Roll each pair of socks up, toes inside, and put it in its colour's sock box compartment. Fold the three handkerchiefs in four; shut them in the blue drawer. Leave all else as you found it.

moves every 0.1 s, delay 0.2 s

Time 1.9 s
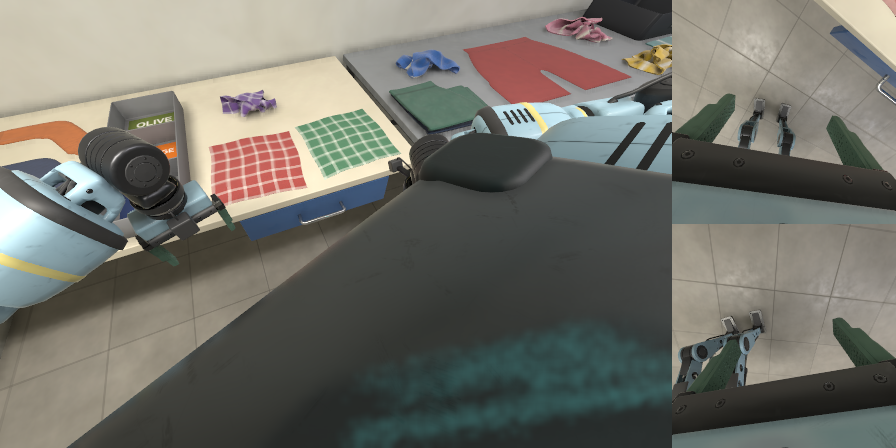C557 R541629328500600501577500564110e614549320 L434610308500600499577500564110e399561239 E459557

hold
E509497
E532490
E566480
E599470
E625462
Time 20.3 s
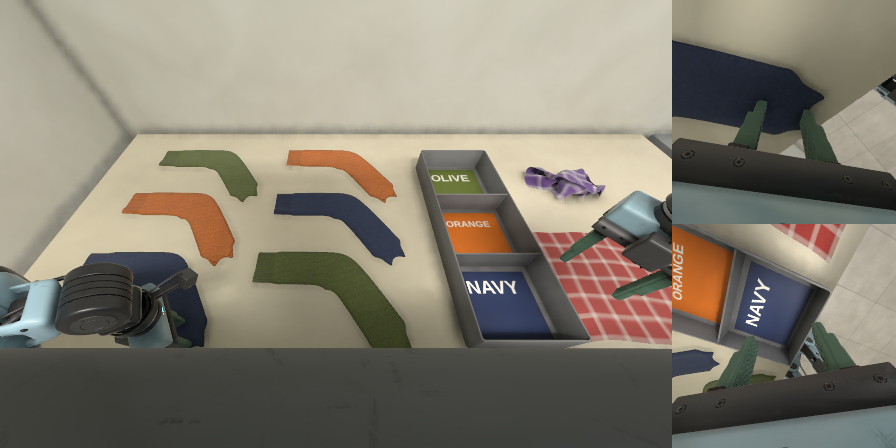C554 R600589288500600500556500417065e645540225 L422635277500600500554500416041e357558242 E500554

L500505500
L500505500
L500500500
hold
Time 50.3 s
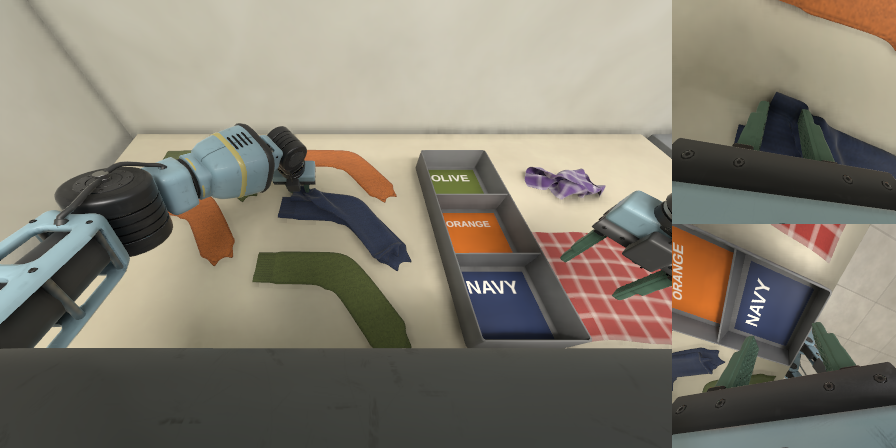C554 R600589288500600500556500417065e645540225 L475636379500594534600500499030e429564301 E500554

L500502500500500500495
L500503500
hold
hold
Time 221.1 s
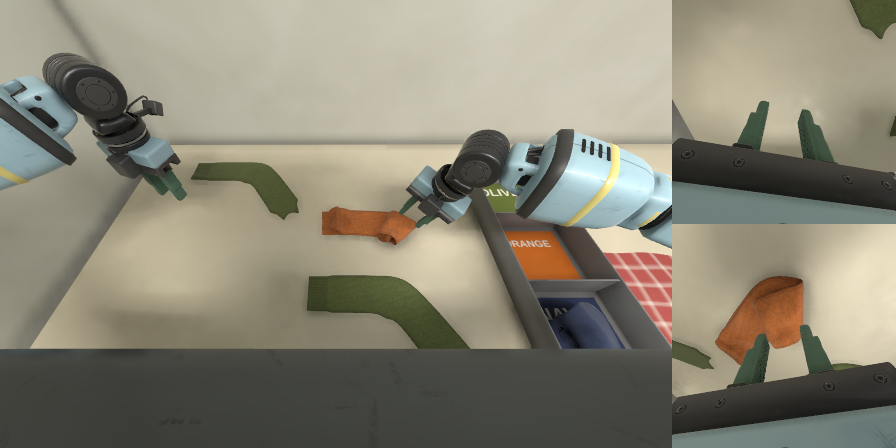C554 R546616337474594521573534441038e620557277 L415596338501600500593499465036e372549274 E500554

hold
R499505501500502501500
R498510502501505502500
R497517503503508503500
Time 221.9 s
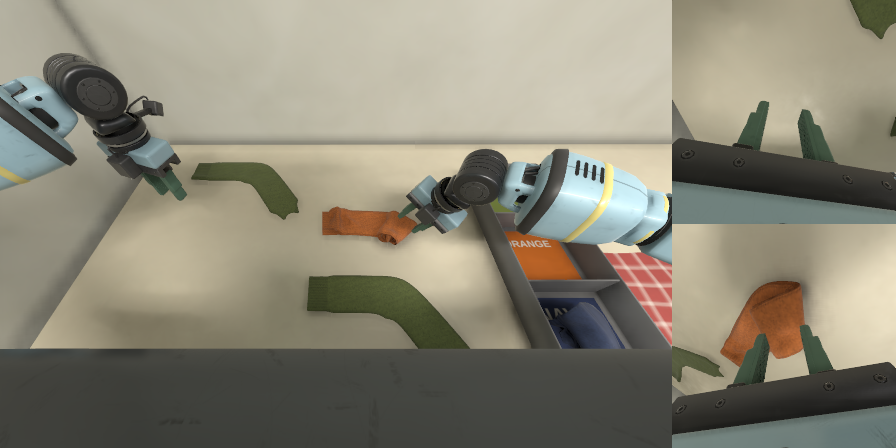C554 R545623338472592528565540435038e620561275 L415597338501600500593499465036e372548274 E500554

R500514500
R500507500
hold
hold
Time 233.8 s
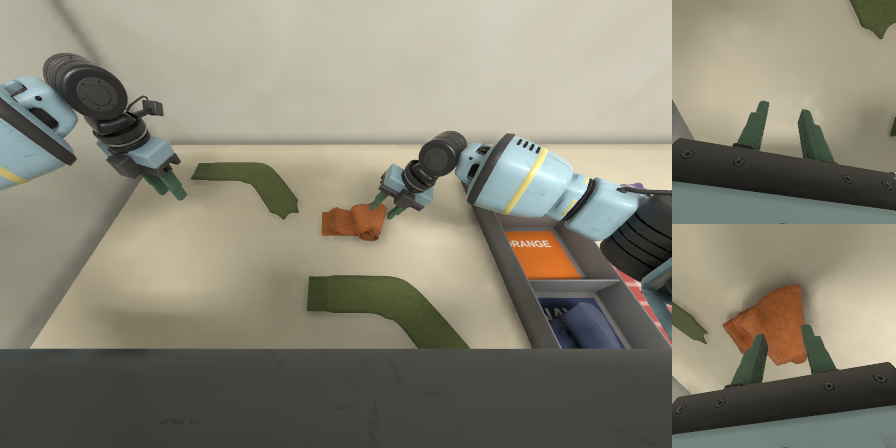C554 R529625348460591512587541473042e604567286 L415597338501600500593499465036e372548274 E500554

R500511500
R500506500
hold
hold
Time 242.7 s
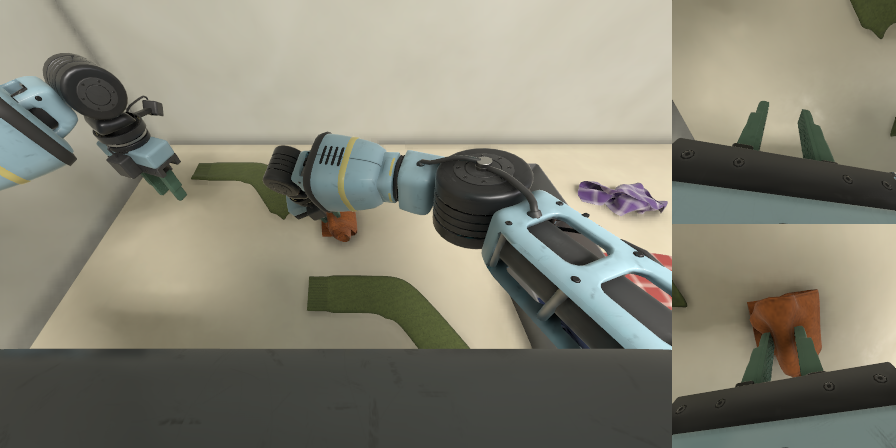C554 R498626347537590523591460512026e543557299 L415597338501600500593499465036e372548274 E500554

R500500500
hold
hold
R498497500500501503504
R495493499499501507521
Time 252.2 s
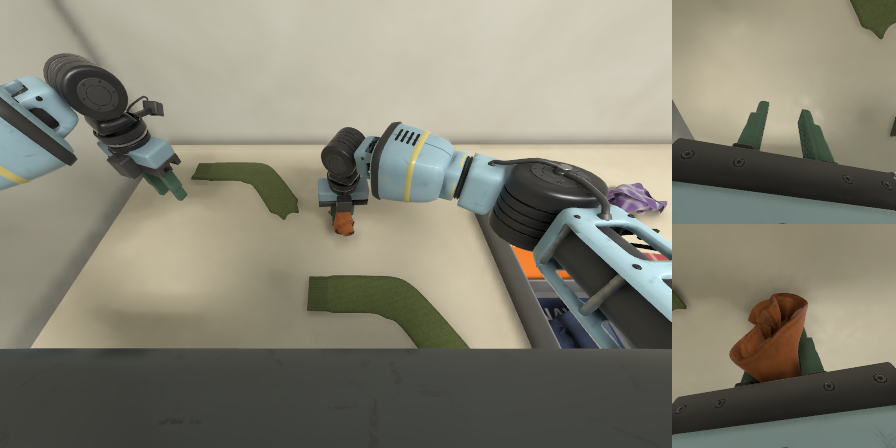C554 R506624347499600506600500505027e569560300 L415597338501600500593499465036e372549274 E500554

hold
hold
R506493498
R515485496499501500500
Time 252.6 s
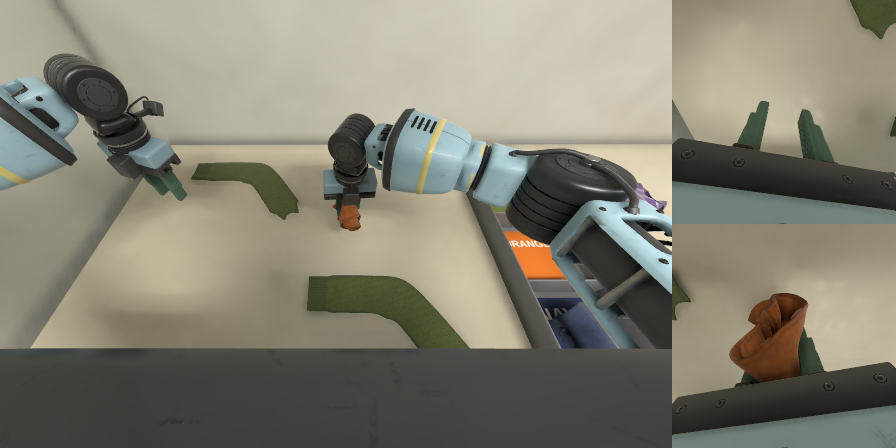C554 R508621346499600505600500505027e572559300 L415597338501600500593499465036e372549274 E500554

R524476493498503500500
R530473491497503500497
R534474491497503499500
R535479490497503499500
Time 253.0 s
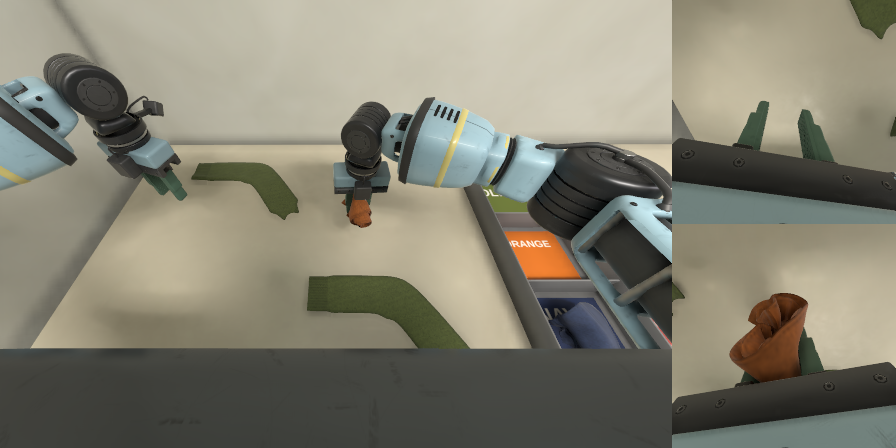C554 R517612343499600503600501502027e582555299 L415597338501600500593499465036e372549274 E500554

R536485490498502500500e534490490
R538490491499501500500
R540493490
R541493490
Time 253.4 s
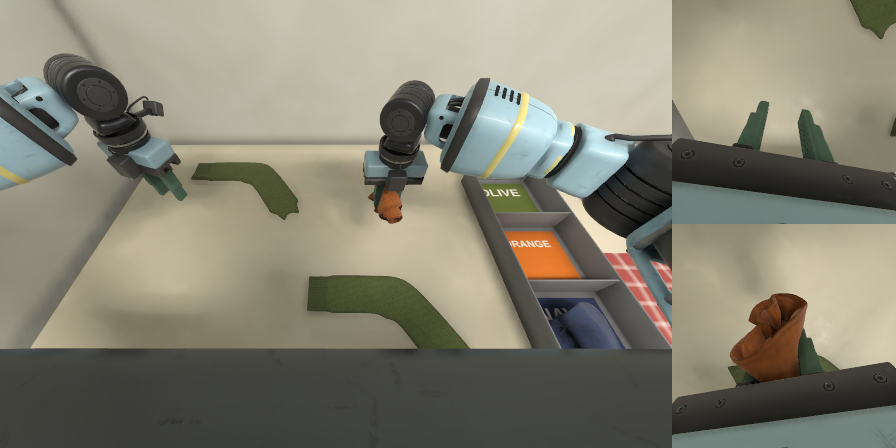C554 R532605338500600501600500499026e596551294 L415597338501600500593499465036e372549274 E500554

R542495490
R543496490
R544497490e532495477
R543498491e530494476
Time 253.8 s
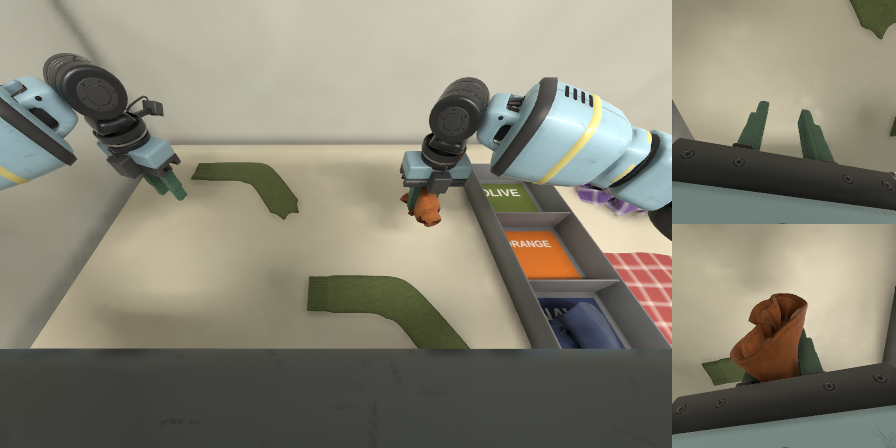C554 R548603334500600500600500499026e607550288 L415597338501600500593499465036e372549274 E500554

R543499492
R543500491
R543500491
R542501491
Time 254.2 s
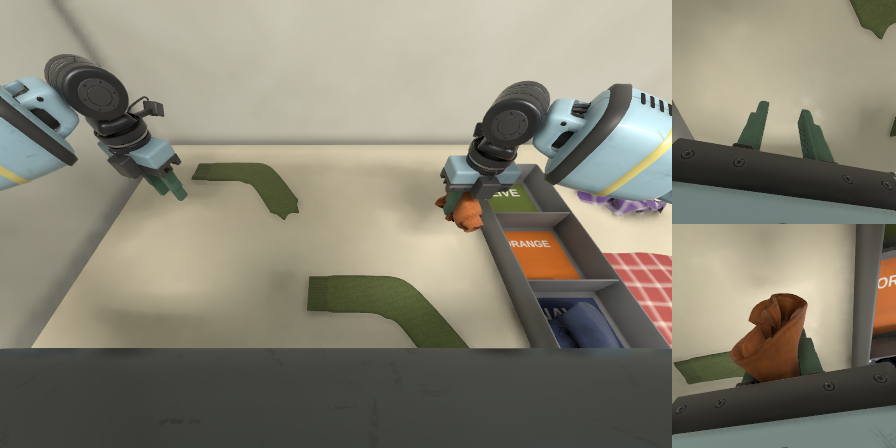C554 R569602330500600500600500499026e623549275 L415597338501600500593499465036e372549274 E500554

R542502492
R542502492
R542503492
R541504492e514495477
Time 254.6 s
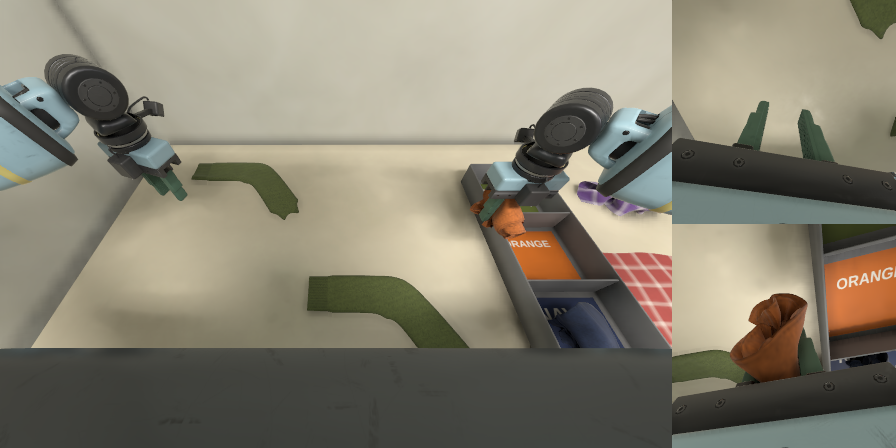C554 R587603326500600500600500499026e632548263 L415597338501600500593499465036e372549274 E500554

R534504494
R524503496
R512501498
R504500499
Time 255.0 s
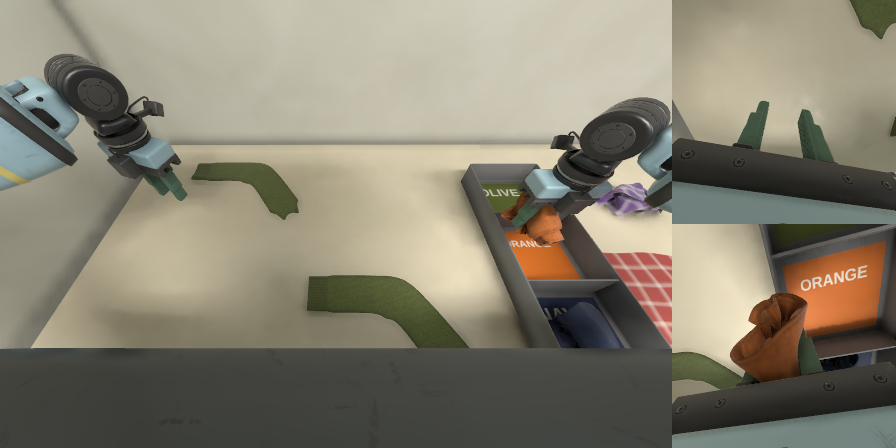C554 R602604323500600500600500499026e637547254 L415597338501600500593499465036e372549274 E500554

hold
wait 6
B500499500
B500498500
B500496500
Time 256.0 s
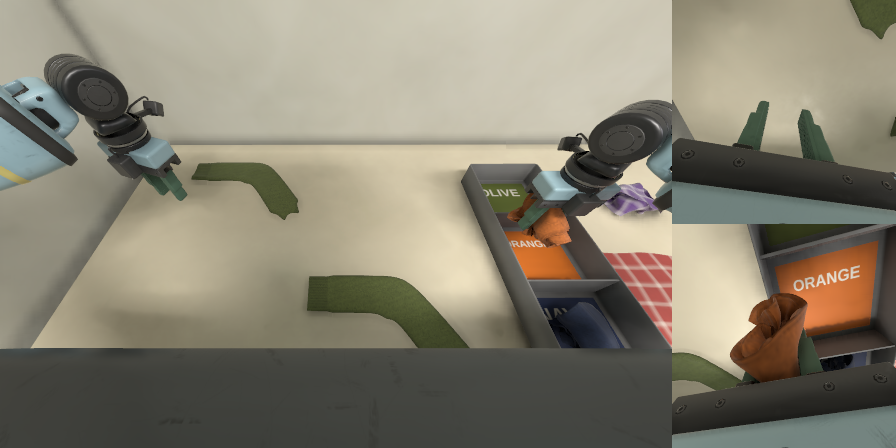C554 R603604322500600500600500499026e637547253 L415597338501600500593499465036e372549274 E500554

B500494500
B500493500
B500492500
B501491500
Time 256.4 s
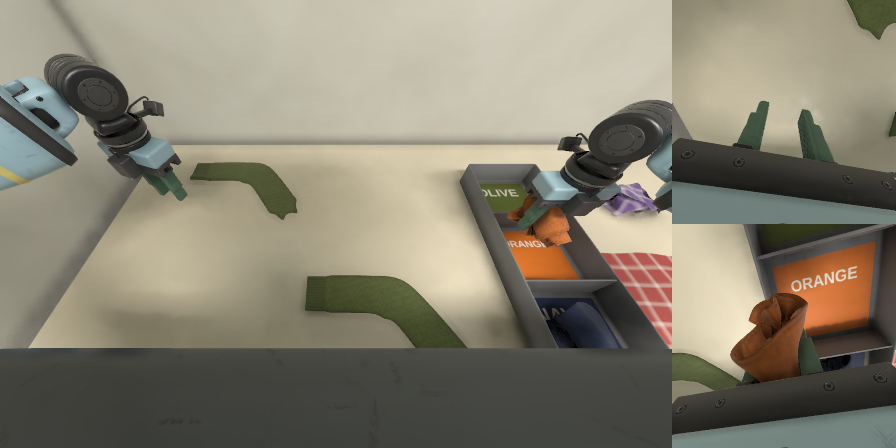C554 R603604322500600500600500499026e638547253 L415597338501600500593499465036e372549274 E500554

B501490500
B500490500
B500490500
B500490500
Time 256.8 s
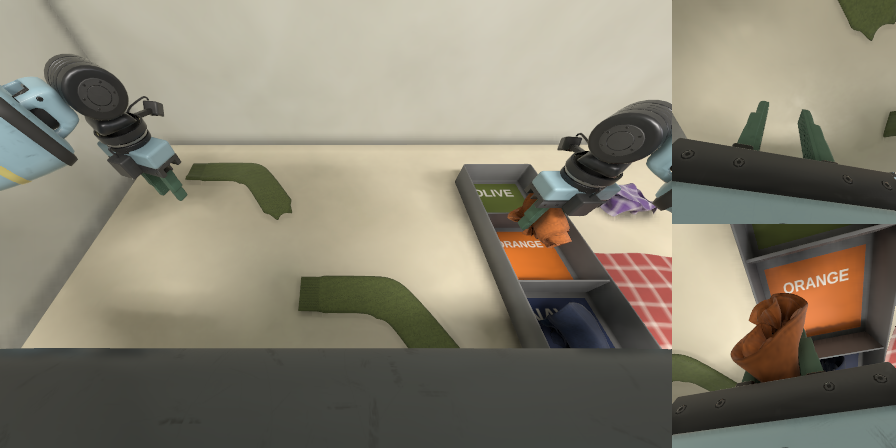C554 R603604322500600500600500499026e638547253 L415597338501600500593499465036e372549274 E500554

B500490500
B500491500
B501492500
B501493500
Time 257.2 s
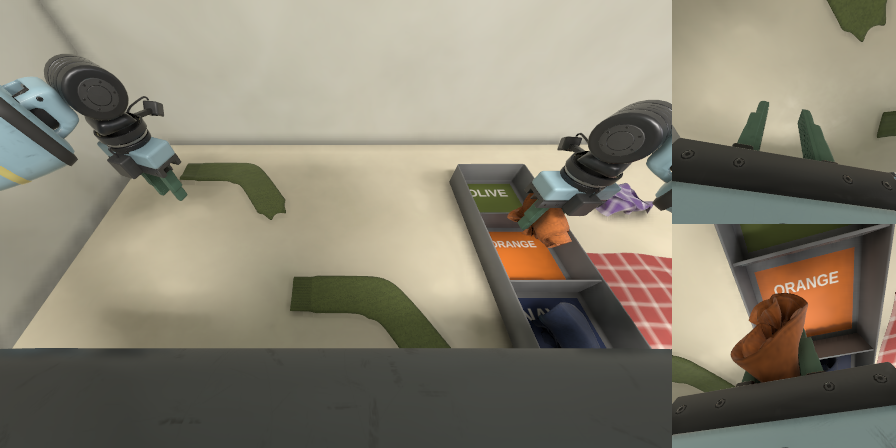C554 R603604322500600500600500499026e638547253 L415597338501600500593499465036e372549274 E500554

B500495500
B500496500
hold
B500499500
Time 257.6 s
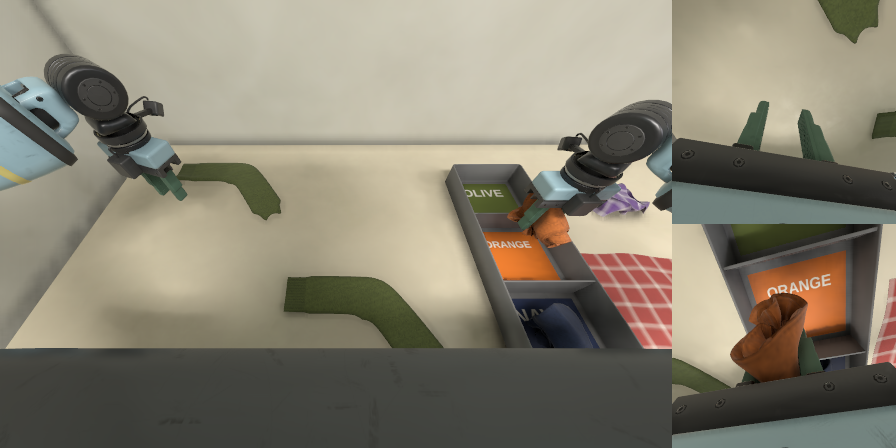C554 R603604322500600500600500499026e637547253 L415597338501600500593499465036e372549274 E500554

B500497500
B500494500
B500493500
B500494500
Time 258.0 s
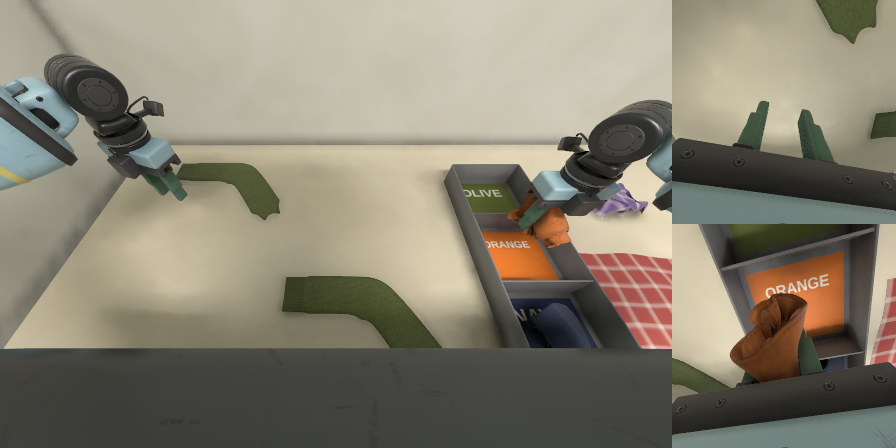C554 R603604322500600500600500499026e638547253 L415597338501600500593499465036e372549274 E500554

hold
hold
hold
hold
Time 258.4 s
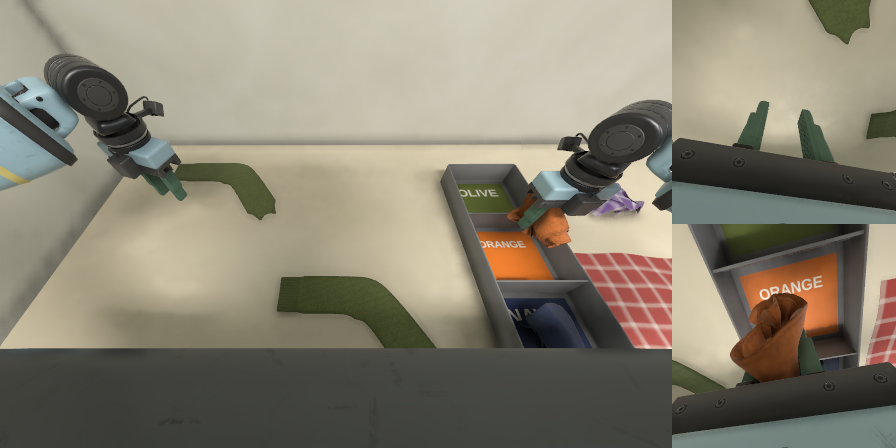C554 R602604322500600500600500499026e637547253 L415597338501600500594499465036e371549274 E500554

hold
R506510498
R510519495
R512523494
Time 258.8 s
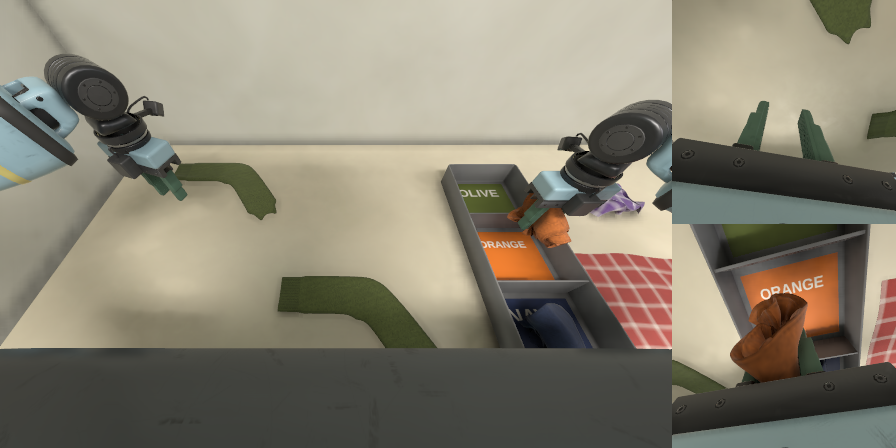C554 R603605322500600500600500499026e638547253 L415597338501600500593499465036e372549274 E500554

R511521495
R508514497
R503505499500501499500
hold
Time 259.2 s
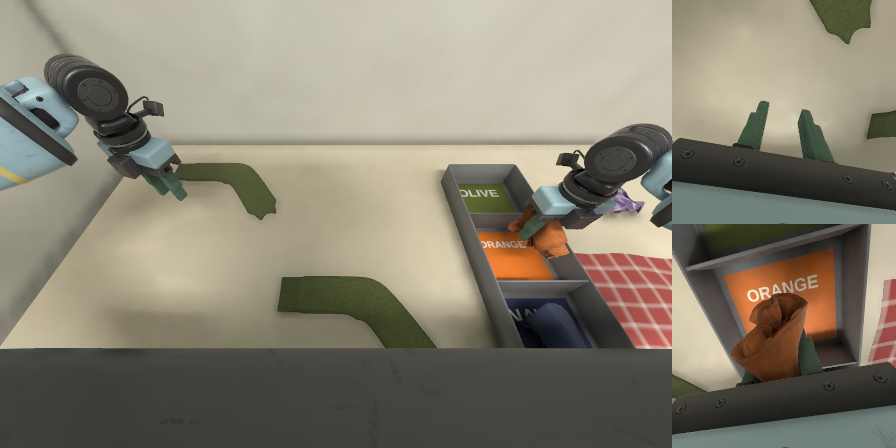C554 R608614320500600500600500499026e639549250 L415597338501600500593499465036e372549274 E500554

R499499500500500500500
hold
hold
hold
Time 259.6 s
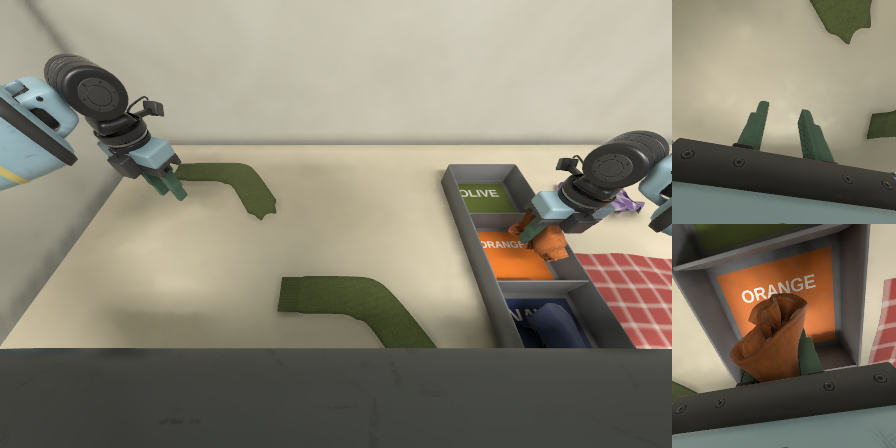C554 R608614320500600500600500499026e639549250 L415597338501600500593499465036e372549274 E500554

hold
R500504500
R500509500
R500515500
R501518500
R501520500
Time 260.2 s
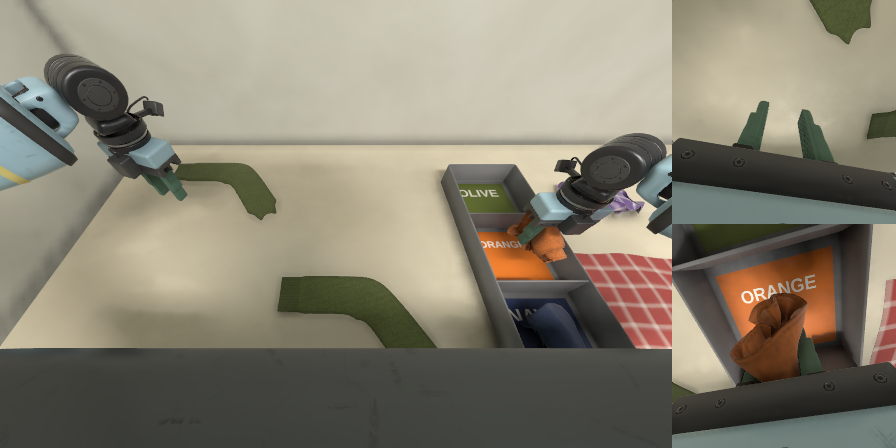C554 R608617320500600500600500499026e638550250 L415597338501600500593499465036e372549274 E500554

R500520500
R500521500
R500520500500500501500
R500516500
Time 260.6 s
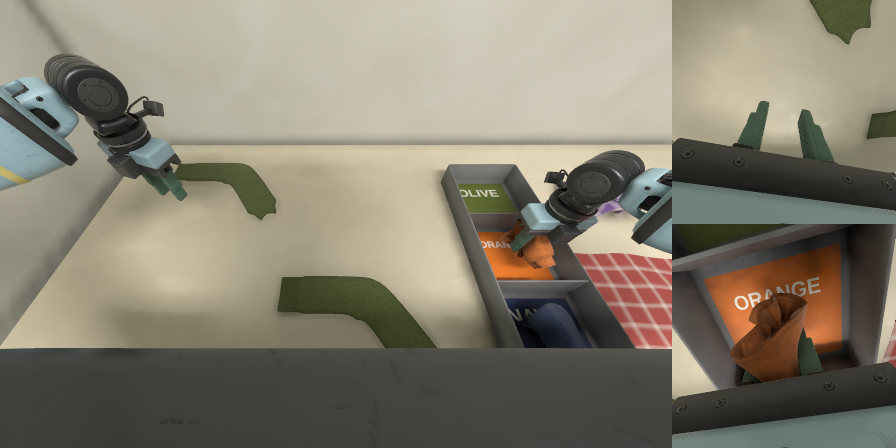C554 R608625320500600500600500499026e638553251 L415597338501600500593499465036e372549274 E500554

R500511500
hold
R500501500
R500500500
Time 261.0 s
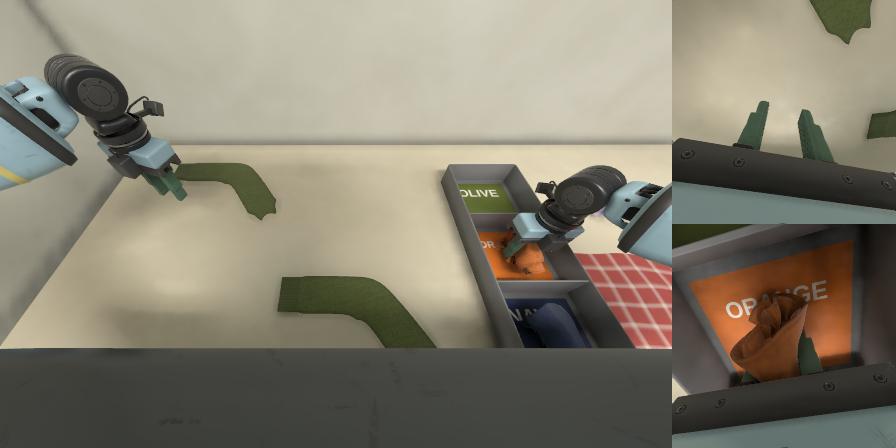C554 R608632320499600500600501499026e637555252 L415597338501600500593499465036e372549274 E500554

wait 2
R500501500
R500503500
R500505500
R500505500
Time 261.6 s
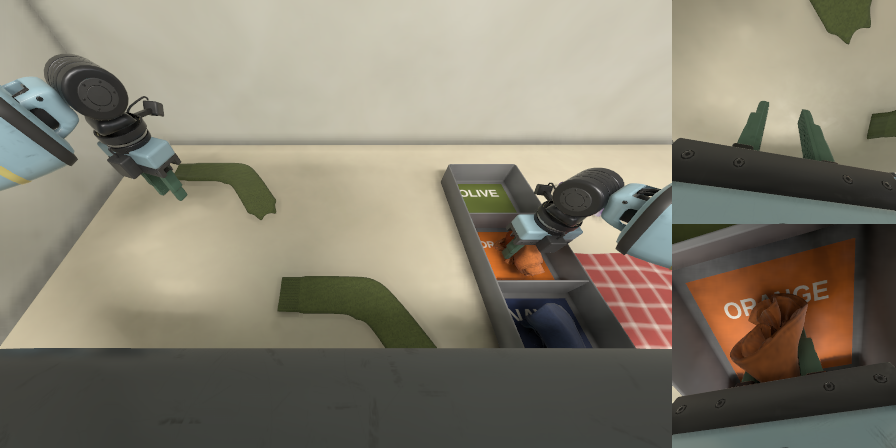C554 R608632320499600500600501499026e637555252 L415597338501600500593499465036e372549274 E500554

R500505500
R500505500
R500505500
R500504500
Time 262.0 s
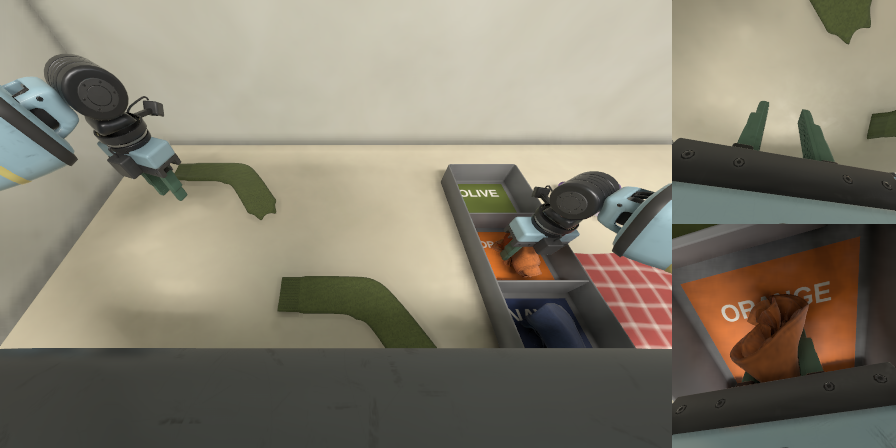C554 R608634320499600500600501499026e637556252 L415597338501600500593499465036e372549274 E500554

R500499500
hold
hold
hold
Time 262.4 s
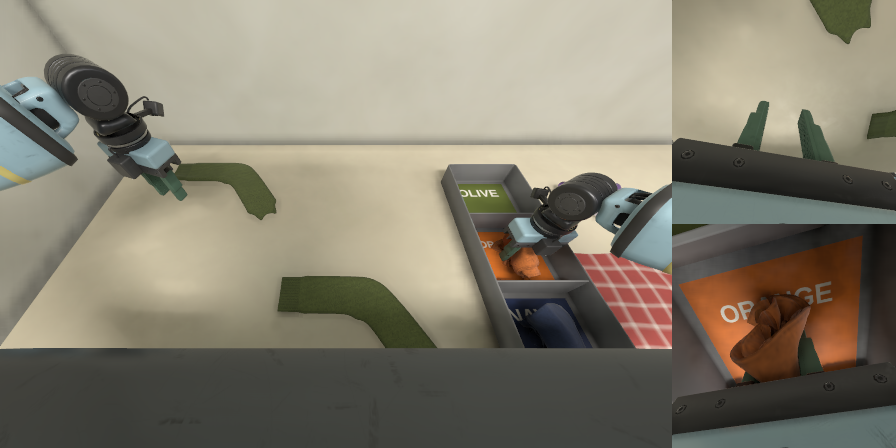C554 R608634320499600500600501499026e637556252 L415597338501600500593499465036e372549274 E500554

hold
hold
R501500500500500500507
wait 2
R500500500500500500497
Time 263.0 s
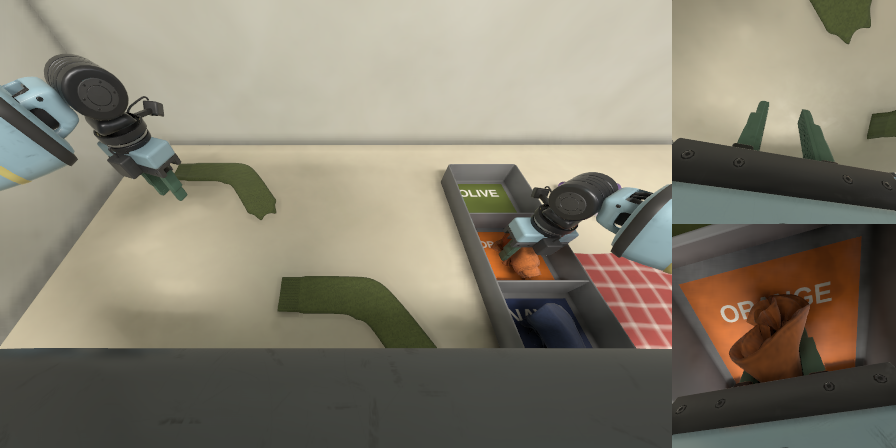C554 R608634320499600500600501499033e637556252 L415597338501600500593499465036e372549274 E500554

hold
hold
R500500500500500500519
hold
R500500500500500499537
